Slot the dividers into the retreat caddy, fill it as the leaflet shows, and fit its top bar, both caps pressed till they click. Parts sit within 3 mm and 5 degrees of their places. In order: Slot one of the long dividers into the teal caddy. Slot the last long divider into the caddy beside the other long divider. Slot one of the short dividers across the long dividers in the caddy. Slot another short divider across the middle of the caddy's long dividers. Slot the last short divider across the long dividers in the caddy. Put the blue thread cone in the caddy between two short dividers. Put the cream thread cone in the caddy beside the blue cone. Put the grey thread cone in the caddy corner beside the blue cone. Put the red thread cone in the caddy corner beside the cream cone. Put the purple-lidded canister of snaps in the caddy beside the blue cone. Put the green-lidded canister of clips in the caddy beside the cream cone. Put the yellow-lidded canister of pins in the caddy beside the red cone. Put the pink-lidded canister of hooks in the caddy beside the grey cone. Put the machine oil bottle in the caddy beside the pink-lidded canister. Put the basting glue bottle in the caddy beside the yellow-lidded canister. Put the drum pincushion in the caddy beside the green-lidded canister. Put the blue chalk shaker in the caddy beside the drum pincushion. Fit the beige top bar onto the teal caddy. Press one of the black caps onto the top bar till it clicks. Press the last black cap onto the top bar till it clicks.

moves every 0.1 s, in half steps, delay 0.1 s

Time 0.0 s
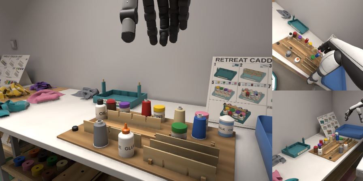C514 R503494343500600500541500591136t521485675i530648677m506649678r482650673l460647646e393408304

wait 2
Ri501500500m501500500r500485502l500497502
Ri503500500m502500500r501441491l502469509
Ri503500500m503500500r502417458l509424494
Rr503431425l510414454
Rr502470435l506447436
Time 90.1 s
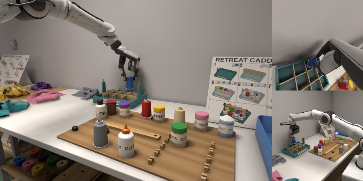C514 R491542506500600500596500528018t521539676i522593678m509564589r486561580l469560572e412464401

R502504496
R496514498
R496530500
R496542498501500498500
R500544496
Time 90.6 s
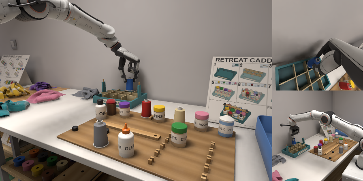C514 R491545506500600500596500528018t521539676i522593678m509564589r486561580l469560572e412465402

R500536496501500498500
R500526496
R499520497
R499512497
hold
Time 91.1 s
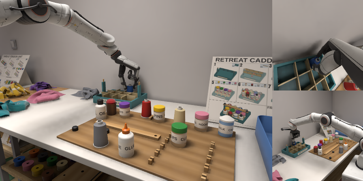C514 R491555506501600500596499528018t521539676i522593678m509564589r486561580l469560572e412467403

hold
hold
hold
R501498498
R502498496
hold
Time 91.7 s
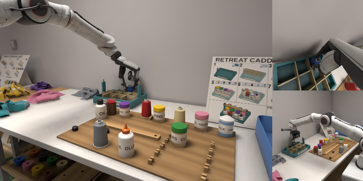C514 R491556506501600500596499528018t521539676i522593678m509564589r486561580l469560572e412467403

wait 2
R498500499t501509498i501490498
R498502499t500501500i500499500
Rt500499500i500501500
Rt500499500i500502500
R499500497t500498500i500502500
R499494497t500501500i500499500
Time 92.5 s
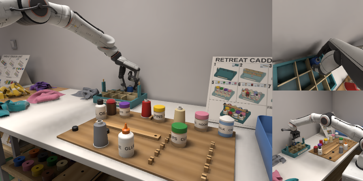C514 R491557506501600500596499528022t521537677i522596678m509564589r486561580l469560572e412468403

R499476497t500495500i500505500m500500502r500499501l500499501
R503458495t500494500i500506500m500499508r500496504l501498505
R510440478m500499508r500497509l501498504
R518432457m500500509r500500507l501498507
R529444432500502500500m499500508r500500504
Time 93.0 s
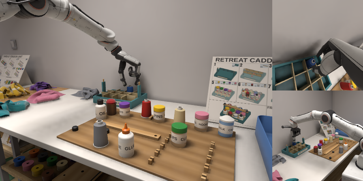C514 R493545501501600501596499528030t521531677i522602678m509563598r486558587l469557577e412459399

R540466413500504500500m499500503r500500503l500500504
R545484404499506502500m500500503r500500503l500500502
R546492400499506502500m500500503r500500503l501500502
R546500400499506502500m500500503r500500503l501500502
R545504404500506500500m500500502l501500502
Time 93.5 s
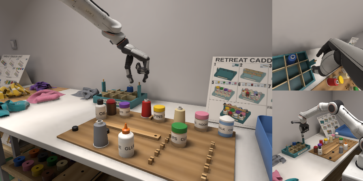C514 R504540479501600501597499524030t521531677i522602679m509562604r486558591l469556582e414444387

R545504404498506499500r500499502l500499502
R545504402497506501500
R546504400499506502500
R545504404500506500500
R544502401498506499500l501500500
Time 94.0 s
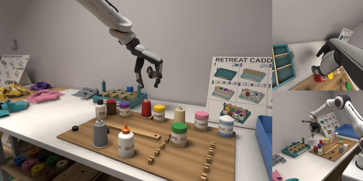C514 R518542450500600501598499518030t521531677i522602679m509562605r486557594l469555585e418434373

R543502403498506499500
R545504402500506500500
R545504402499506502500
R545504404497506501500
R545504404498506499500
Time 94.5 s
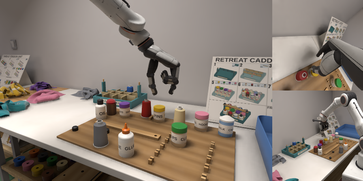C514 R530544423500600500599500513030t521531677i522602679m509562605r486557594l470555585e422431362

R541504407
R537502416500504500500
R528502436
R520500456
R507498479
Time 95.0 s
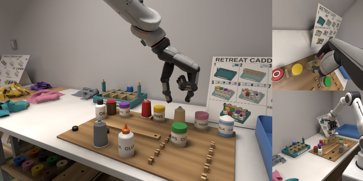C514 R539545404499600501599501510030t521531677i522602679m509562605r486557594l470555585e426431355

R501496494
hold
hold
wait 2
R496498500
hold
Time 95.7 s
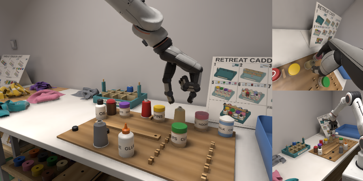C514 R540545403500600500599500510030t521531677i522602679m509562605r486557594l470555585e426431355

hold
hold
R498508499
R498522499
R498536499
R498540499
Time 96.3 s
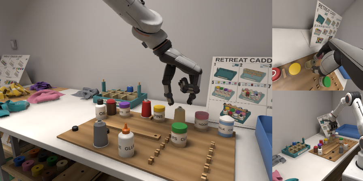C514 R539549403500600500599500510030t521531677i522602679m509562605r486557594l470555585e428432356

R496534498
R498522499t500503500i499496500
R498512499t500505500i499493500
Rt500505500
Rt500504500i500492499
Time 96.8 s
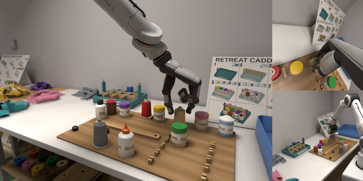C514 R539556403499600500599500510024t521534677i521597679m509562605r486557594l470555585e430435357

Rt500504500i500492499
R498498499t500504500
Rt500503499i500496499
Rt501510497i502490497m500500497r500501497l500501497
Rt502517496i503483495m500499495r500500496l501500496
